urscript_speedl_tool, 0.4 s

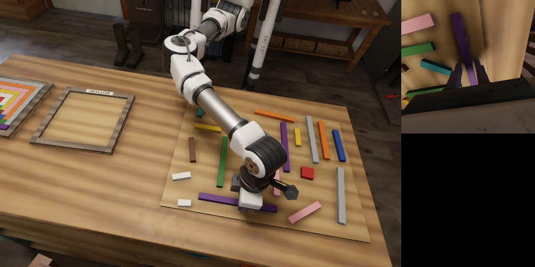R 149 608 247, 1 100 1, -16 1 -99, 30. Base. Camera 641, 5 79 61, 100 -6 0

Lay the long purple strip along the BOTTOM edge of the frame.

speedl(in_tool([-0.002, -0.001, 0.007, 0.00, 0.00, 0.00]), a=5)
rq_move(235)
set_base([0.000, 0.000, 0.000])
